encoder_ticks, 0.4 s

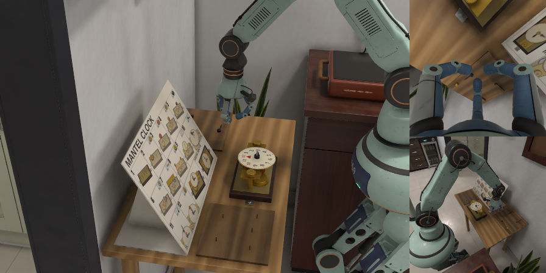R joints 20 25 109 5 38 -27, 426 -160 911, 1 1 -100, 100 4 1, 24, tips 0 -20 133, 18 10 133, -18 10 133. Torso joints 270. Base. Camera 597 1303 1816, -5 -83 -55, -100 6 0
2278,2335,3285,2107,2484,1746,24,0,-20,133,18,10,133,-18,10,133,270,0,0,2048

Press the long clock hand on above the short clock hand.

2354,2435,3154,2114,2515,1659,24,0,-20,133,18,9,133,-18,10,133,270,0,0,2048
